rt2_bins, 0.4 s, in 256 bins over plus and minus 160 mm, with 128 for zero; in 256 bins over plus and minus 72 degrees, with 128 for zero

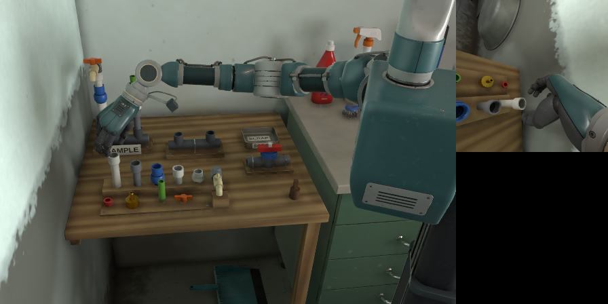R 726 -123 159, 36 -8 -93, 20 98 -1, 46, tips 15 16 124, 24 76 126, 6 77 125, -10 40 66, -21 39 60. Base. Camera 131 734 793, 25 -80 -54, -95 -32 3

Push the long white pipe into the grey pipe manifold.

0 129 128 114 129 128 127 155 128 131 128 128 124 128 128 123 128 128 128 128 128 128 128 128 128 128
